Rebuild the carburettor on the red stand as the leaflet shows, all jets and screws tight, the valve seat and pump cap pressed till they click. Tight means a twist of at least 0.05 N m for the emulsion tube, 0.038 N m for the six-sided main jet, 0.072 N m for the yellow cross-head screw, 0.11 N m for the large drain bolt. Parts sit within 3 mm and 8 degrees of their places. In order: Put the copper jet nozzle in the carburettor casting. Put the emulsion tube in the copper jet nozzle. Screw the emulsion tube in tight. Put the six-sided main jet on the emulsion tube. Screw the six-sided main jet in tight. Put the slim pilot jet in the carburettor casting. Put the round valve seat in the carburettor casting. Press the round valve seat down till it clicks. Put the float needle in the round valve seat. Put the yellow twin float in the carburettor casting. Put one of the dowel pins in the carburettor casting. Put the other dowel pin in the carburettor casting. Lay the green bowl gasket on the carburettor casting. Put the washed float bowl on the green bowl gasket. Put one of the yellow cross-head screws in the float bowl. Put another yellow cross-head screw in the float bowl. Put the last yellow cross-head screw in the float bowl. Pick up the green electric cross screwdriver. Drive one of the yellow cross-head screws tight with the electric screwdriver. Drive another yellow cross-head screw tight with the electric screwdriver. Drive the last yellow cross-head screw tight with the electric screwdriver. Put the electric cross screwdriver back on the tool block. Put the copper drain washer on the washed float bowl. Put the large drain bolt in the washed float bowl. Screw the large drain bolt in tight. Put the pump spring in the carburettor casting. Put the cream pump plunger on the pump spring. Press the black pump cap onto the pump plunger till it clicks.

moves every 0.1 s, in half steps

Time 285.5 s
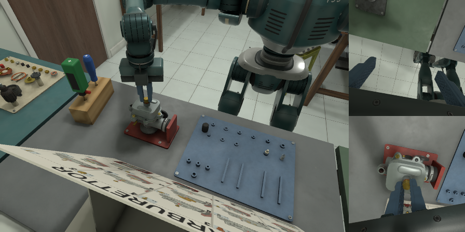C546 R478606370500600501600500490013e472554444 L660565329499600500407499537110e718542365

R500502500500610500500
R500502500500610500500
R500502500500610500500
R500502500499612498500
R500502500499610498500e500496500
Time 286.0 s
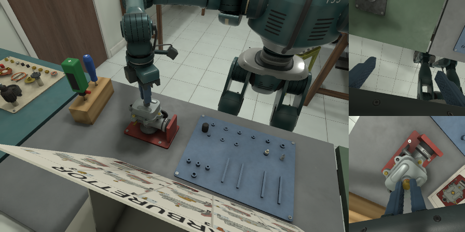C546 R478606370500600501542501409013e472554444 L660565329499600500407499537110e718542365

R500502500500610500500
R500502500500612500500
R500502500500610500500
R500502500500610500500e501496497
R500502500499612498500
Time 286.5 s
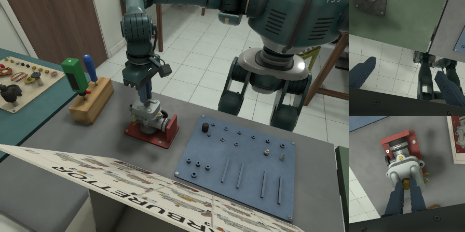C546 R478606370500600501442500418013e472553444 L660565330499600500407499537110e718542365

R500502500499602498500
R500502500500564500500
R500502500500524500500
hold
hold
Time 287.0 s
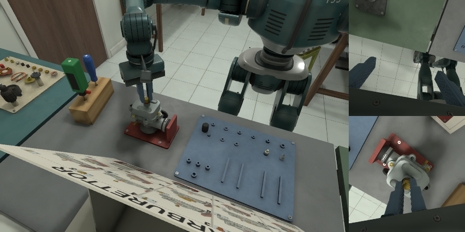C546 R478606370500600501410500456013e472553444 L660565329499600500407499537110e718542365

R500502500502498499510
R500502500502498499507
R500502500500500500500
hold
R500500500500492500500
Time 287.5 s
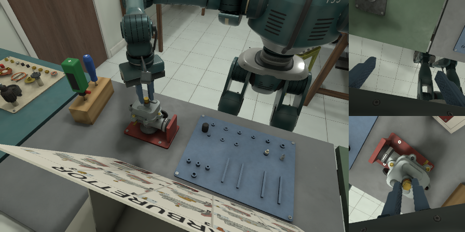C546 R478606370500600501410501456020e472553444 L660565329499600500407500537110e718542365

R499498498500452500500
R499496498500408500500
R500498500500388500500e501494497
R500500500500386500500
R500500500498384501500
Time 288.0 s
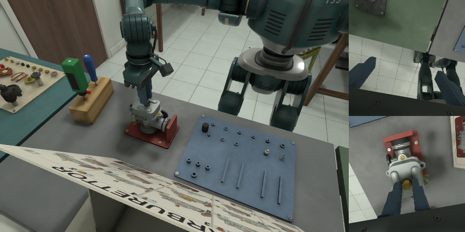C546 R478606370500600501468501405020e472553444 L660565329499600500407499537110e718542365

R500500500500384500500
R500500500500386500500
R500500500500384500500
R500500500500384500500e500498500
R500500500500386500500
